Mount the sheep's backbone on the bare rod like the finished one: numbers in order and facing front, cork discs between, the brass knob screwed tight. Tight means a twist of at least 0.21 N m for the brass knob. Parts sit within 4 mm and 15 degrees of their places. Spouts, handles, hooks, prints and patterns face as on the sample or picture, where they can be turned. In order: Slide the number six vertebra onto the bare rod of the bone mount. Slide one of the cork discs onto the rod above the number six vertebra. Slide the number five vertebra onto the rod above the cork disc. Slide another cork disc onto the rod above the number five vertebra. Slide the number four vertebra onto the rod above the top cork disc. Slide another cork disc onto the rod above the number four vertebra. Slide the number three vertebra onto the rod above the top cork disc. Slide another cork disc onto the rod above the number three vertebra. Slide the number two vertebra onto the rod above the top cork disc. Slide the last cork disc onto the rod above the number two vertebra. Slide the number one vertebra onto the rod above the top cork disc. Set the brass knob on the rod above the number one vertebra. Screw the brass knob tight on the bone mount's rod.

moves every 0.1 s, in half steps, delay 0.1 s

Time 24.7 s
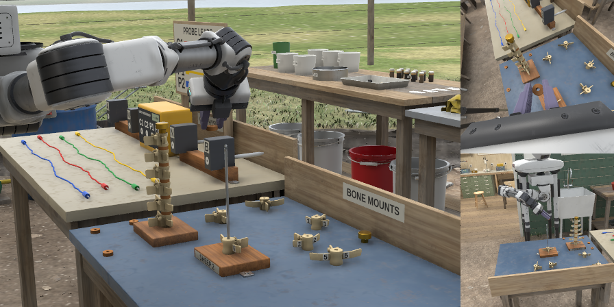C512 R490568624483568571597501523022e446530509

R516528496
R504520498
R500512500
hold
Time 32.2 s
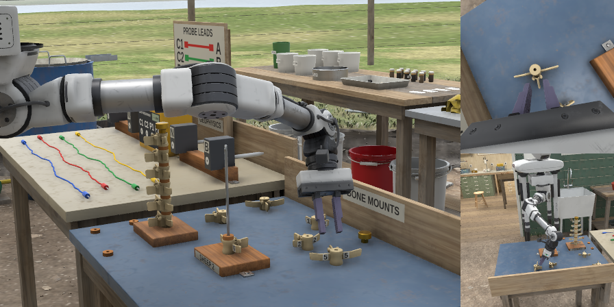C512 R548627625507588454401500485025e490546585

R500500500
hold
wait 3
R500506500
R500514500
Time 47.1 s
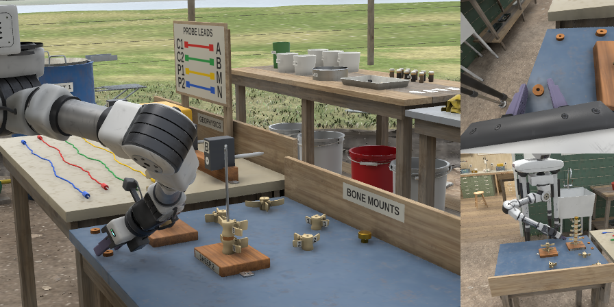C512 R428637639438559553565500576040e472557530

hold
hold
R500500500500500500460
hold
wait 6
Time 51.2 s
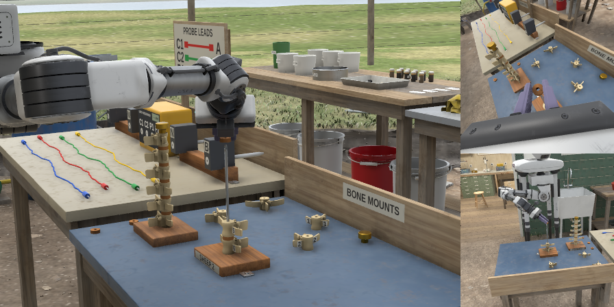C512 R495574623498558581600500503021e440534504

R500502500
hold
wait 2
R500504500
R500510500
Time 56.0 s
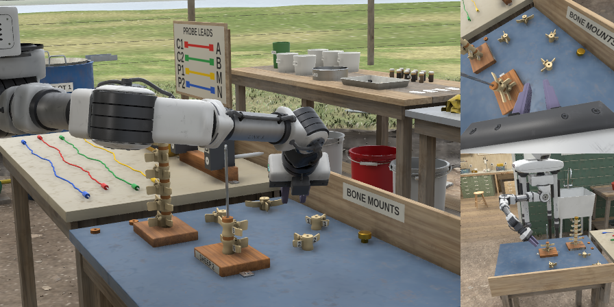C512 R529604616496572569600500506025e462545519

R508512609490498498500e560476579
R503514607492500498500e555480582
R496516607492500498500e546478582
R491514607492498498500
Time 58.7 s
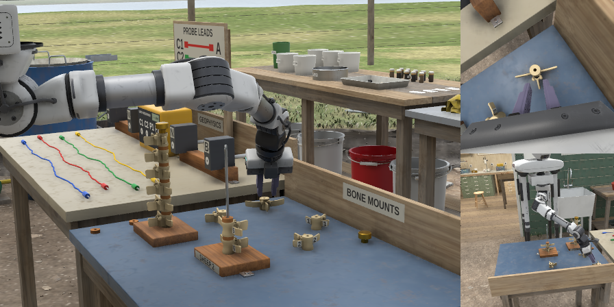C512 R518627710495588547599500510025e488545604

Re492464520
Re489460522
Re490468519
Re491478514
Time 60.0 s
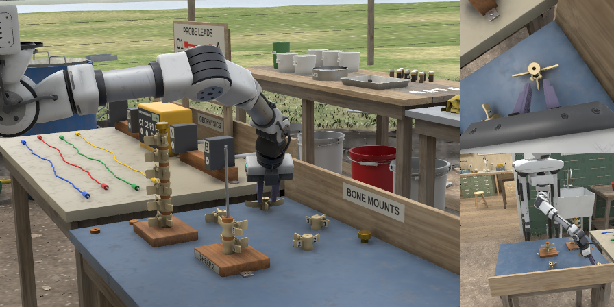C512 R518633710494588547599500512025e486542609

R499520498
R500510500
hold
hold
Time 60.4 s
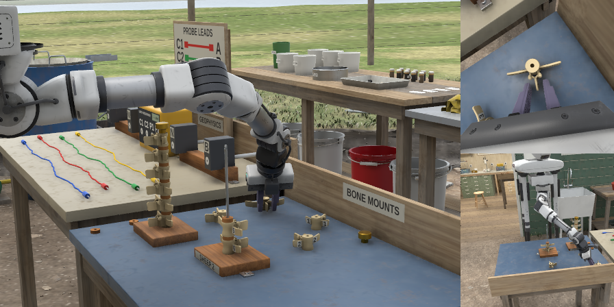C512 R518637710494588547599500512025e487546608

R500500500500500500476
hold
hold
hold
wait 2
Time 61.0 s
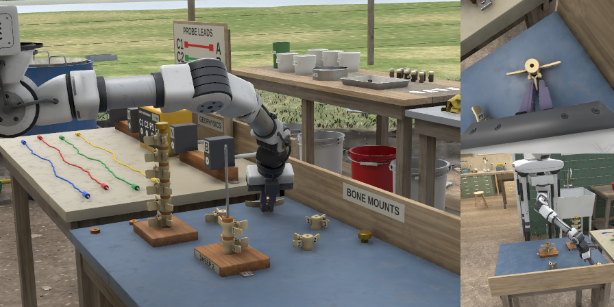C512 R518638710494588547599500512004e487546608

hold
hold
R500488500
R499474498
R499446489500492500500
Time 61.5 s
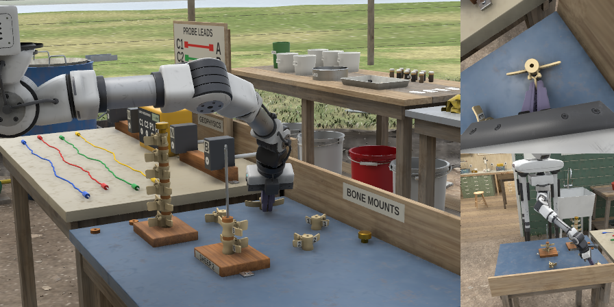C512 R518637710494588547599500512003e487546608

R498424474500482500500
R492416452500466500500e508462443
R487418430500452500500e510466438
R487420421500444500500
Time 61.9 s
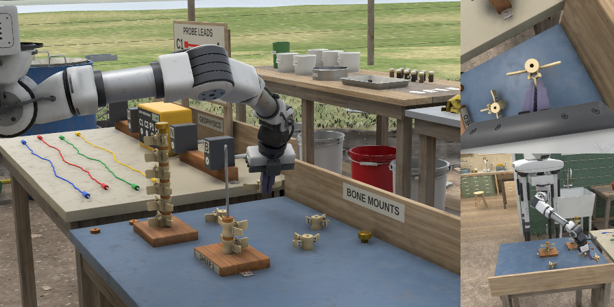C512 R517622704488588545597500525003e488538601

R485420417501442502500
R483420418499442503500
R485420417498442501500e497472461
R485420417498440501500e494468467
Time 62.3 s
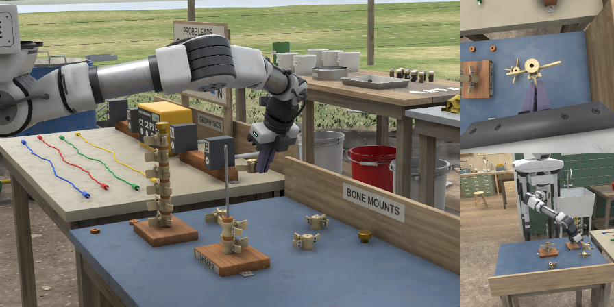C512 R514605687471588537578499562003e489533587

R484420415499440503500e493470470
R485420417499440503500e492474472
R485422417499440503500e494486472
R484424415498442501500e496490471
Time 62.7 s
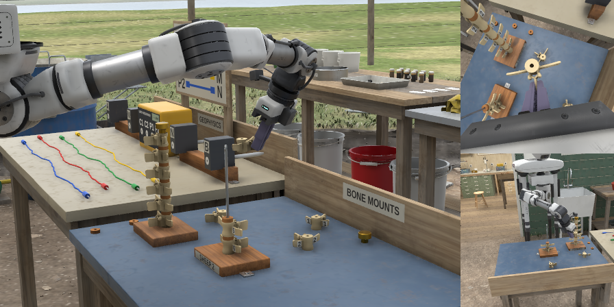C512 R511588669459588522545499589003e487526580

R485430413498442501500e493484470
R484436411498440501500e488474470
R484446406498440501500e486470465
R484462402499444503500e483470455
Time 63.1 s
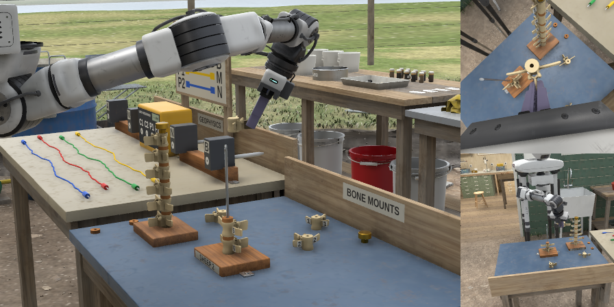C512 R508573650454589502503499600003e485522573

R484480402499446503500e482474449
R486504414498454501500e483484452
R489520433498466501500e489500458
R493528461500480500500
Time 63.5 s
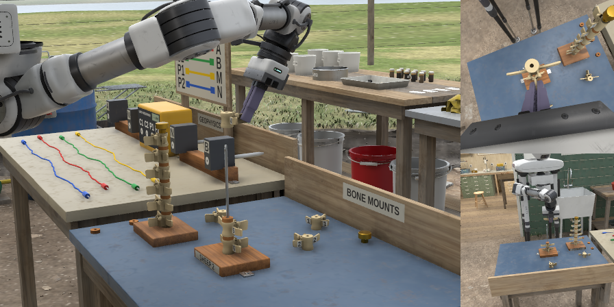C512 R504568630457589484465500594003e482517563

R498528483500490500500
R500522496
R500514500
hold
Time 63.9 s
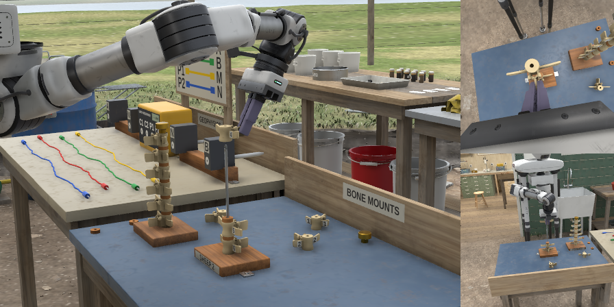C512 R503573625458589480456500590003e481519559

hold
hold
R500502500
R500504500
R500504500
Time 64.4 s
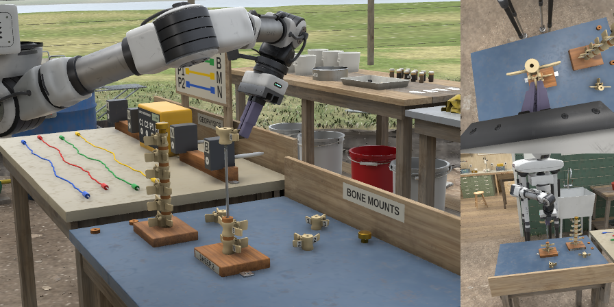C512 R503574625458589480456500590003e481520559

R500504500
R500506500
R500510500
R500510500
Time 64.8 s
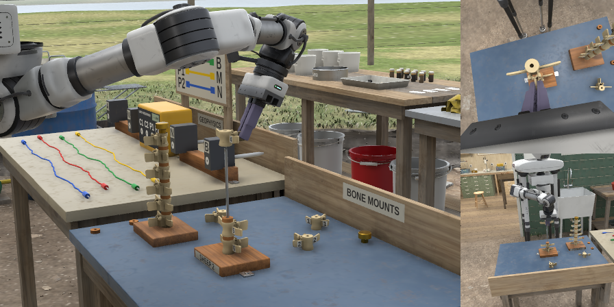C512 R503576625458589480456500590003e482520559

R500510500
R500508500
R500506500
R500504500
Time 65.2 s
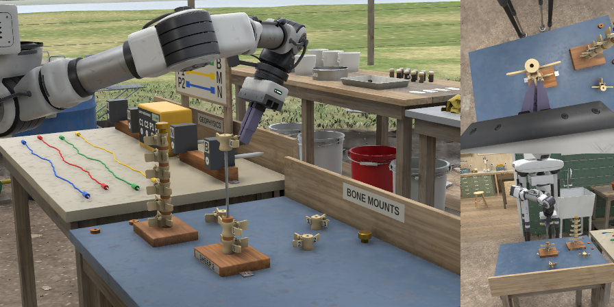C512 R503578625458589480456500590003e482521558

hold
hold
hold
R500510500
R500526500
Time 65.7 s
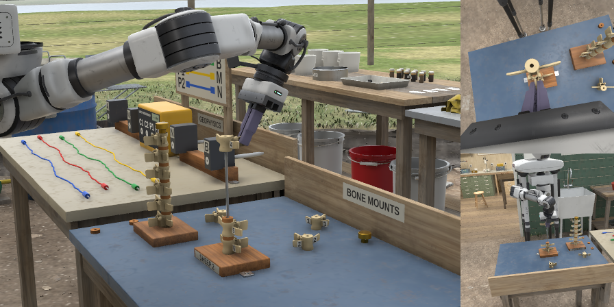C512 R503578625458589480456500590003e482522558

R500548500e506520499
R500566500e508524502
R500578500e509534500
R500582500e510540502
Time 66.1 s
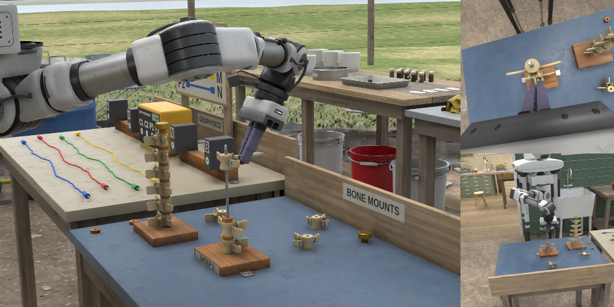C512 R503590625458588480456500590003e483526558

R500584500e510544502
R500582500e509542504
R500568500
R500550500
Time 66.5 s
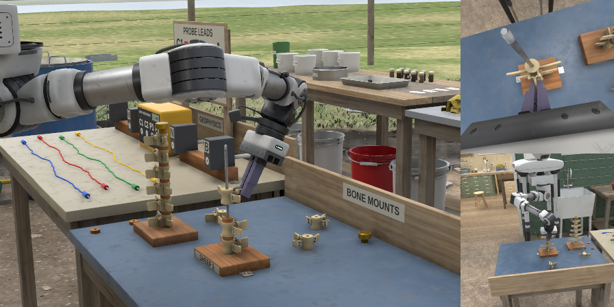C512 R503607625458588480456500590003e485535559

R500530500
R500514500500500500521
hold
hold
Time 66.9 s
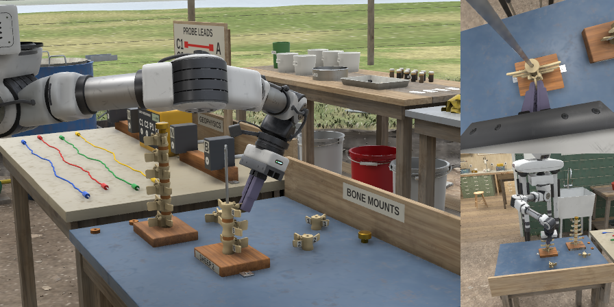C512 R503613625458589480456500590003e486539559

R500500500
hold
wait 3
R505492502
R513480507
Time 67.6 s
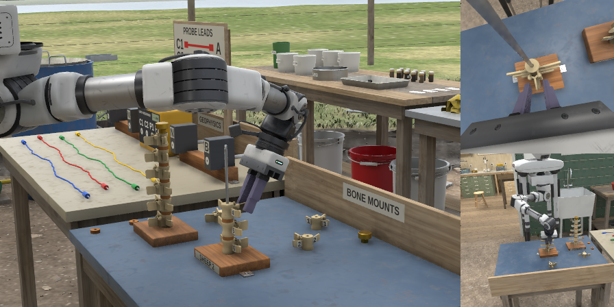C512 R503613625458589480456500590024e486539559

R521464514
R524454524500502500500e503476528
R503456539500508500500
R476466556500512500516
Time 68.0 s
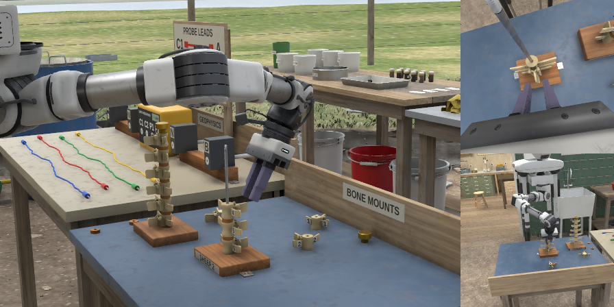C512 R507606628458588480457500590024e487536563

R455472572500516500500
R442474583500520500500e503484535
R435476587500522500500e503484539
R435476587500522500500e502488538
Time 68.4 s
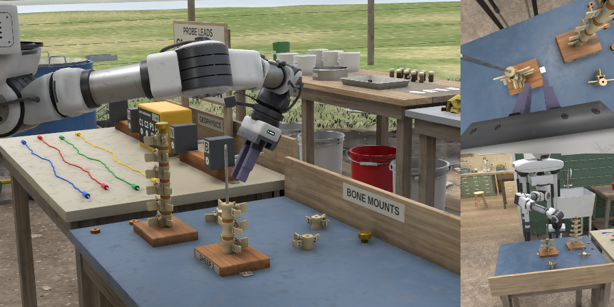C512 R501600640456588484466500594024e488534570

R435480587501522502500e502492542
R435484587501522502500e501492545
R433496588500524500500e501500545
R433508588502524499500e501504549
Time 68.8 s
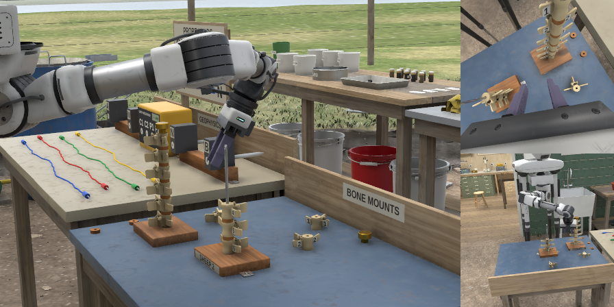C512 R485595661454588492484500599040e488531579

R436524584502524499500e501510552
R440538582501524502500e500516555
R441552577501522502500
R446560572502522499500
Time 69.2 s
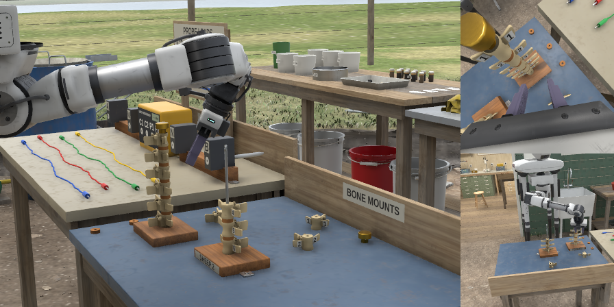C512 R471600680453588501501500600040e488533591

R448566569502522499500
R450568568500520500500e493530554
R457572559500518500500e491530555
R465572548502516499500e492534540
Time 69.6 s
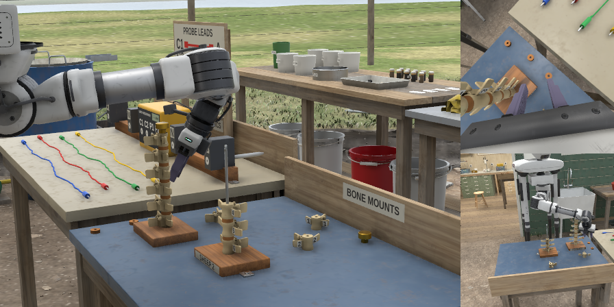C512 R460613695453588508517500599040e488540603

R478564530502510499500e494534531
R490552515e496526514
R498532505502502499500
R500518500
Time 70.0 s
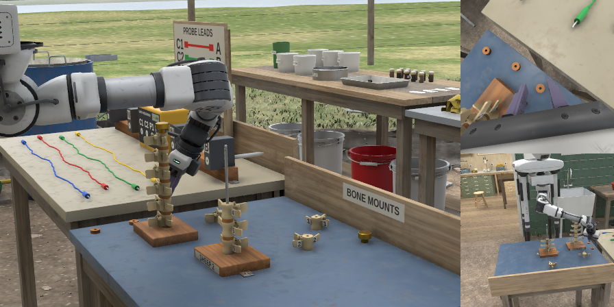C512 R454627703454588512525500597040e486547610

hold
R500502500
hold
hold
hold
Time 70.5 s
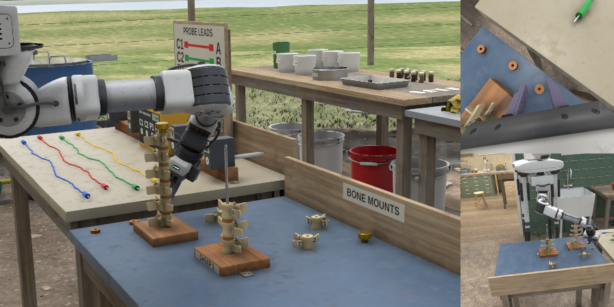C512 R454629703455588512525499597040e486548610

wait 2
R500506500
R500512500
R500526500
R500534500
R500534500
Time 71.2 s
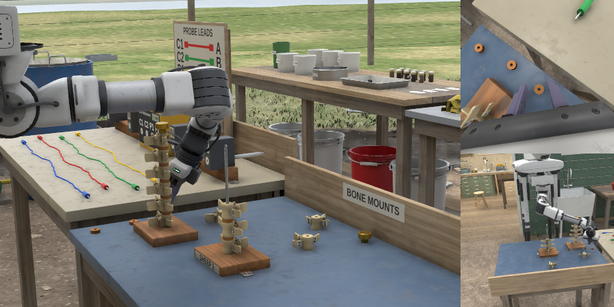C512 R454632703455588512525499597040e486550610

R500526500
R499516498
R500508500
hold
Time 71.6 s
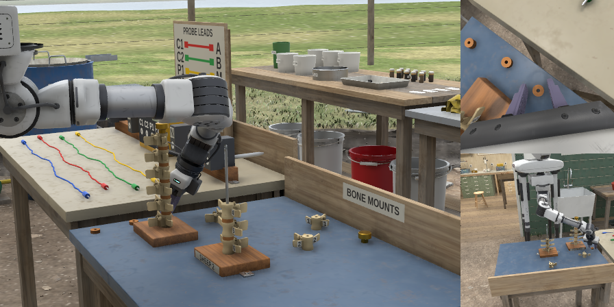C512 R454638703455588512525499597040e486554611

R500502500
R500500500498500501460
hold
hold
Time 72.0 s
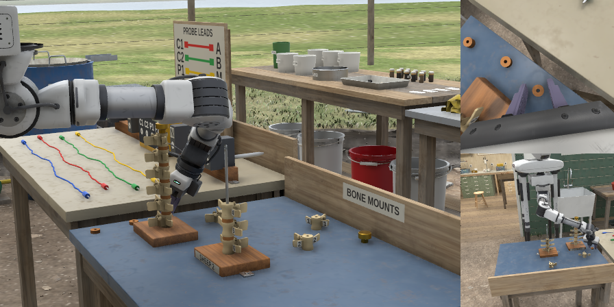C512 R454639703454588512525500597040e486554611

hold
hold
hold
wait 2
R502490499
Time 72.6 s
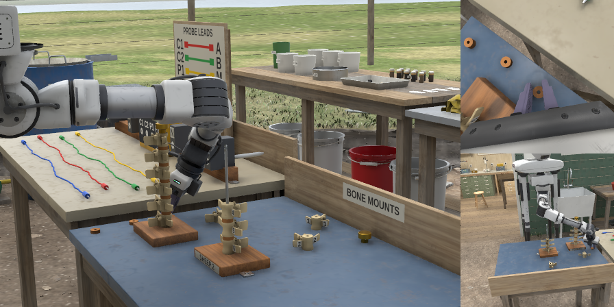C512 R454638703454588512525500597020e486554611

R500474500e502476495
R500446500
R500422500
R500404500e503448485
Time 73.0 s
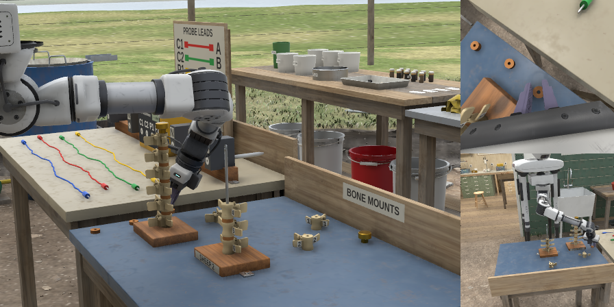C512 R454632703454588512525500597020e486550611

R500394500e500438484
R499390498e499440485
R497390499e497446486
R498390501e494448489
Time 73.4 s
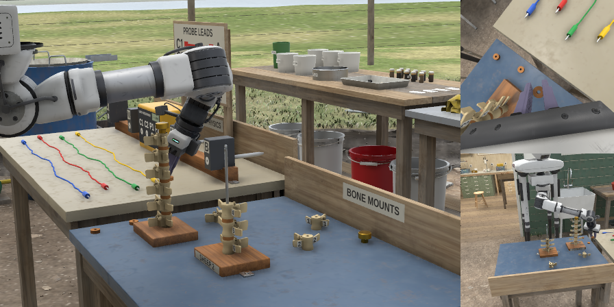C512 R455610703455588512525500597020e486538607

R500390500e492446489
R502390499e490446490
R503392494
R510396481e498476476
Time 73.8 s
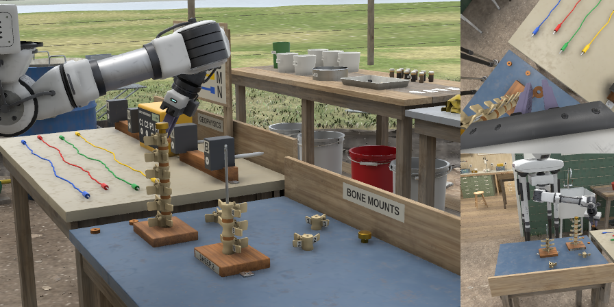C512 R454586703454588512525500597020e485526605

R517404464e504486464
R528420442e511502444
R535438425e512504430
R543464411e509502416
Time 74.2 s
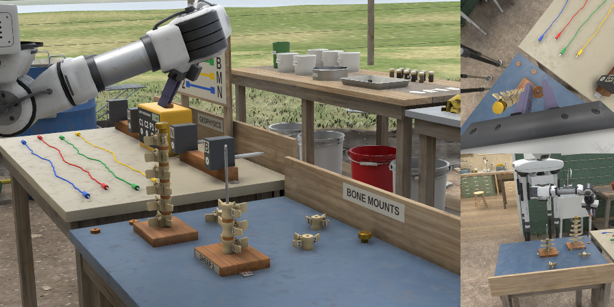C512 R458566695455588512525500597020e485522598

R546482403e506500409
R547494400e501504404
R547500402500500500500e497506409
R547504402e492510409
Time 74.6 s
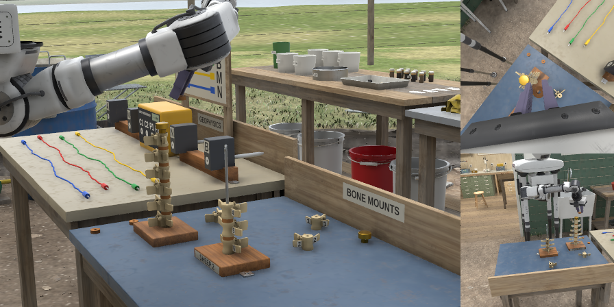C512 R467560675454588512525500597020e486522578

R547504400e488512414
R547506400e484514415
R547508402e480510420
R547512405e474500426
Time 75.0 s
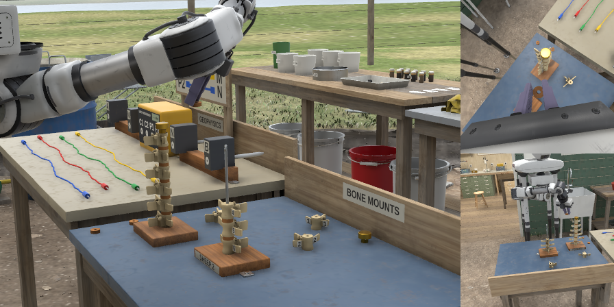C512 R477561653455588513525499597020e483525559

R544518408e474502434
R540520413e477514440
R537524421e478518446
R531532436
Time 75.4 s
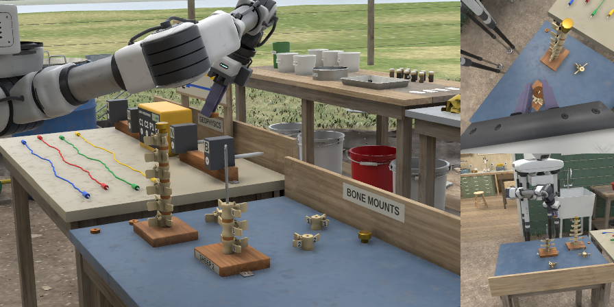C512 R487564633455588513525499597020e478527544

R524540451
R514538470
R505530488
R501520497
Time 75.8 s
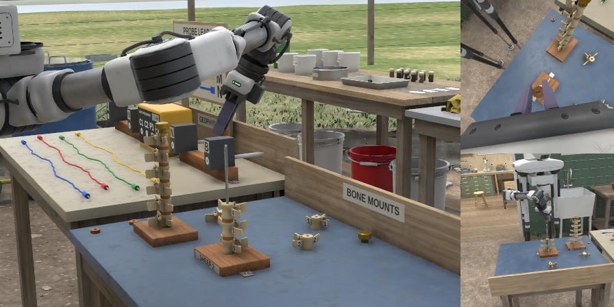C512 R492572622454588512525499597020e475532536

R500512500
hold
hold
hold
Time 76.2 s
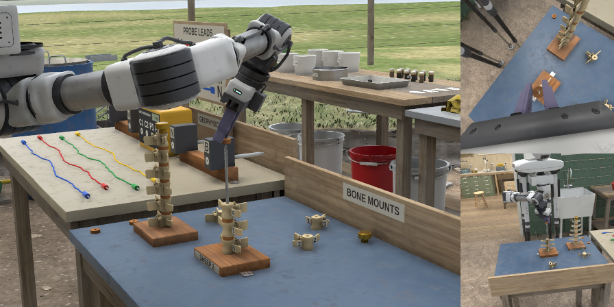C512 R492575622455588512525500597020e475534536

R500502500
R502504499
R502510499
R500516500
R500524500
